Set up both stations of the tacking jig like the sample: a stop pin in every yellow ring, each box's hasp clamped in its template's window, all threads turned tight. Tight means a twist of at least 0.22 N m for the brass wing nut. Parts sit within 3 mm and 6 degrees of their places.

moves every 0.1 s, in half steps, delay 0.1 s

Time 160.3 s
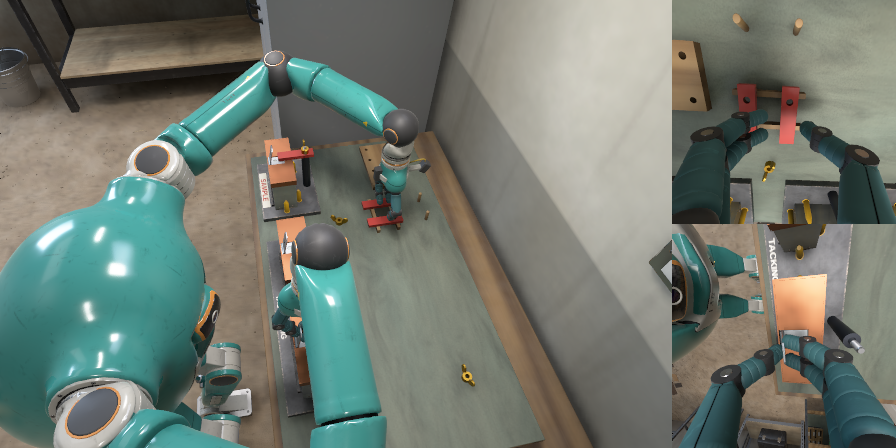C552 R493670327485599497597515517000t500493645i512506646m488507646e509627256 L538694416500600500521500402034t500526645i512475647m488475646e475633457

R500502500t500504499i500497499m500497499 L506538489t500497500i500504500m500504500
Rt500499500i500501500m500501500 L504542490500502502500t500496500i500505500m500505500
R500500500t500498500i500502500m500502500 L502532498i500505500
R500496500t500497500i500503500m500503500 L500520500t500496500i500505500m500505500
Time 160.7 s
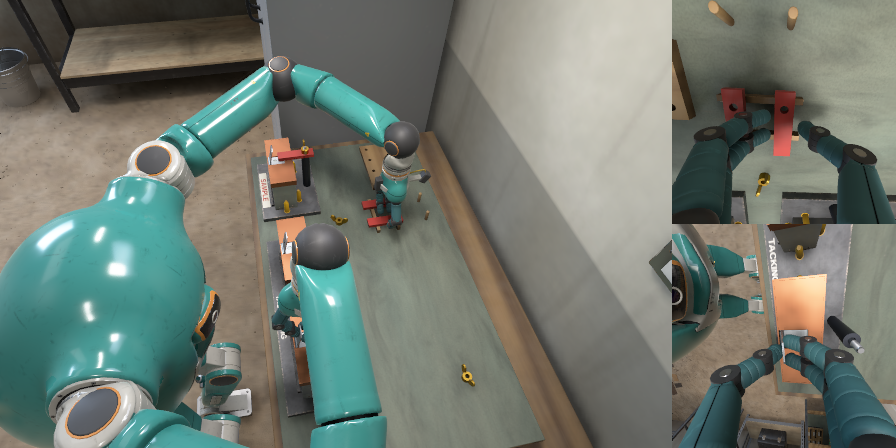C552 R493670327485599497597515517000t500491645i512507647m488508646e509627256 L539701415499600500521500402028t500523645i512478647m488478646e477635457

R500490500t500496500i500504500m500504500 L500506500t500496500i500505500m500505500
R502472498t500495500i500507500m500506500 Li500505500m500505500
R506458499500506500500i500505500m500504500 Lt500496501i500505500m500505500
R525462498500528498500t500490500i500511500m500511500e487474492 Lt500500501i500501500m500501500
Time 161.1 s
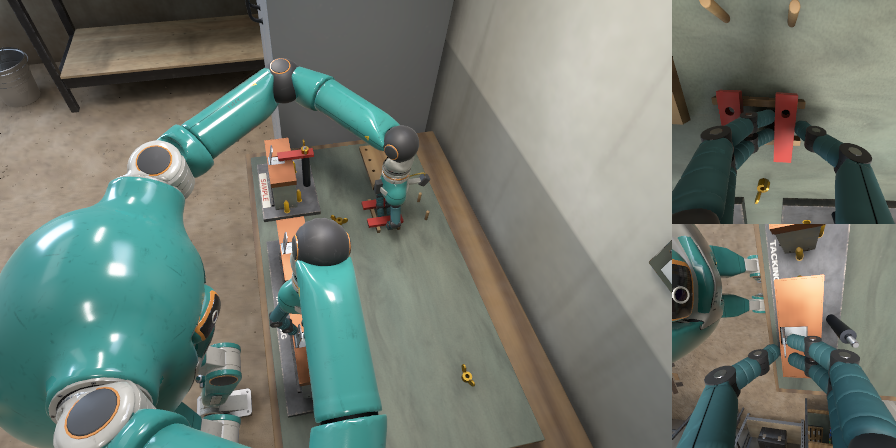C552 R493666326485599497597515517009t500486645i512512646m488513646e509626256 L539702415499600500520500402020t500520645i512483647m488483647e477637457

R545476496501550496500e485480481 Lt500492497i500506498m500506498
R564492495501568496500e486490475 Lt500484493i500512495m500511495
R576506493499580496500e490498478 Lt500479490i500516493m500515493
R581514491497588495500e493500485 Lm500515494
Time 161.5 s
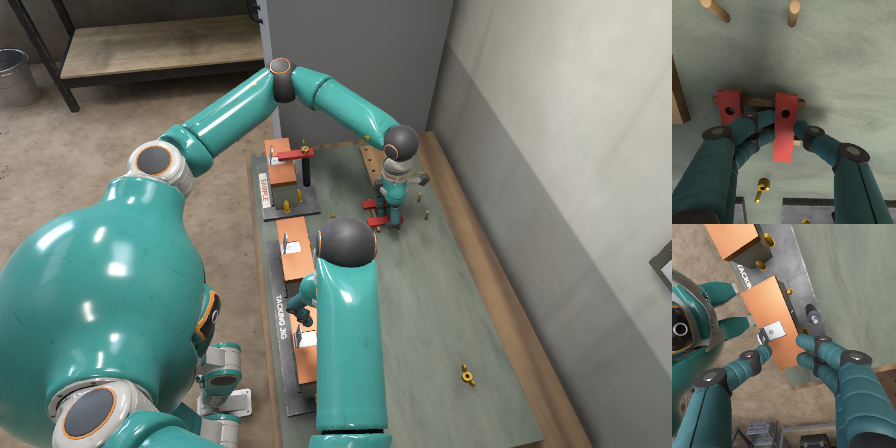C552 R506663325488599504594513469028t500477645i512522646m488522646e505622252 L539703415499600500520500402016t500518645i512484646m488484646e477637457

R580518493495588495500e494496489 L500494500t500480491i500516494m500516494
R578524495495586495500 L500476500
R578528493495588495500 L498454498
R580530493495588495500 L488432490e490466498
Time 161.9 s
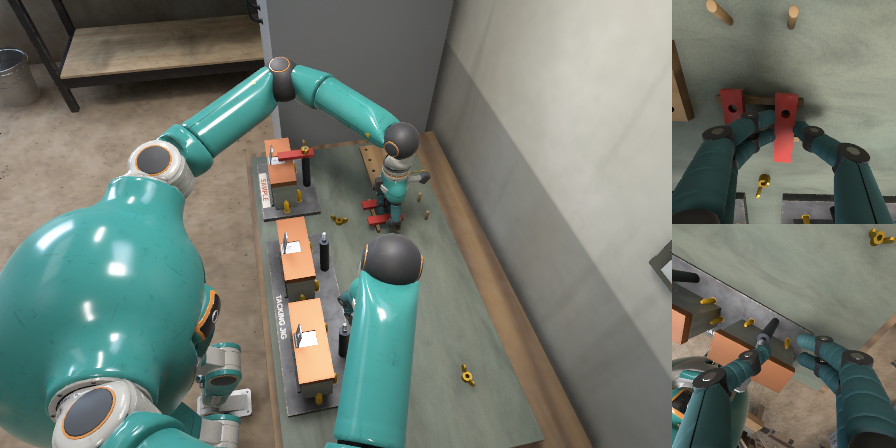C552 R521667324494600506562509422028t500477645i512522646m488523646e505622251 L539699415499600500521500402016t500518645i512484646m488484646e477636457

R580530493492588497500 L475420480500498500500
R578534495492588499500 L457418464
R580538493492588499500 L441424451500496500500
R580538493494588499500 L434430444
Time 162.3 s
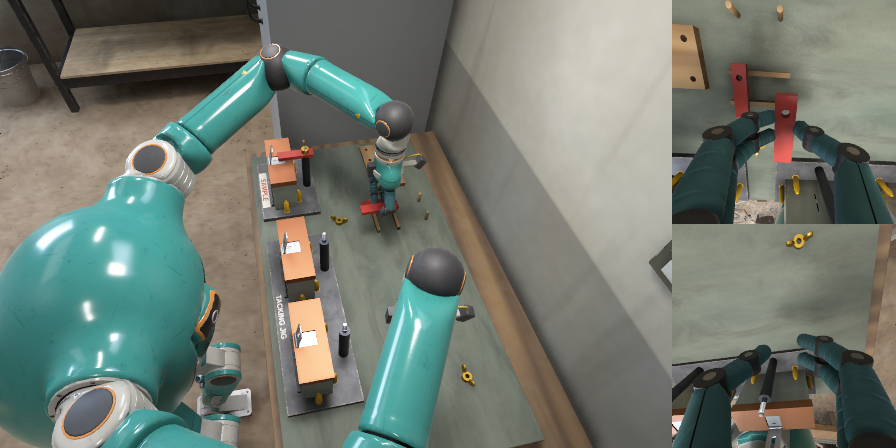C552 R539674323499600503500503400028t500477645i512522646m488523646e507624254 L532682409500600500522500402016t500518645i512484646m488484646e475628457

R578538493494588501500 L431436441502496500500
R580544495493588503500e517512545 L428442437
R580546495493586503500 L424450434500496502500
R578550495495586503500 L422458432500496502500e499464480
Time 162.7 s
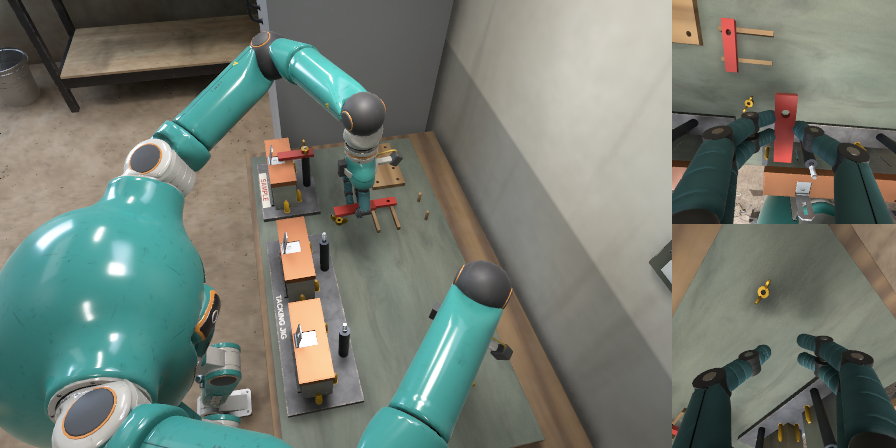C552 R559684321497600499433497426028t500477645i512522646m488523646e512628266 L515668393500600501525500403016t500518645i512484646m488484646e472619455

R572554494495580503500 L424470434500496502500e504468476
R554552495496560501500 L431490440500496502500e508476477
R535540498498536500500 L445508452
R516526499500518500500 L466522472500498502500
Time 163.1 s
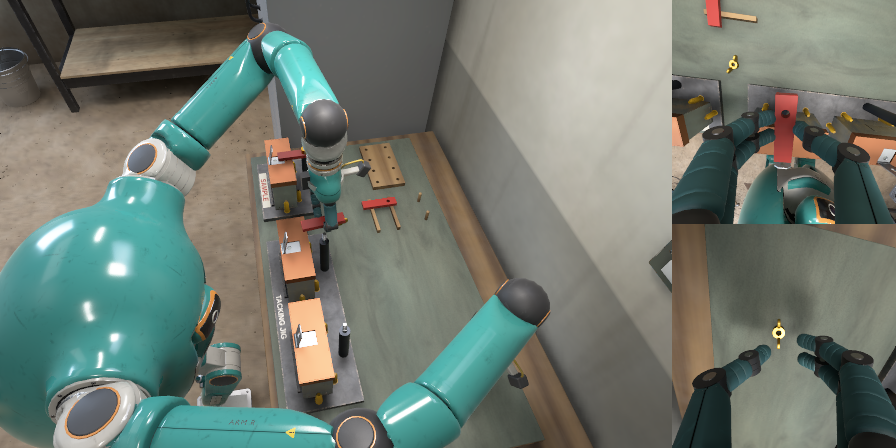C552 R570694320494600498408494461028t500477645i512522646m488523646e515634275 L501665382500600501528501404016t500518645i512484646m488484646e473614451

L486522487
hold
L500504500
R500500500 L500500500
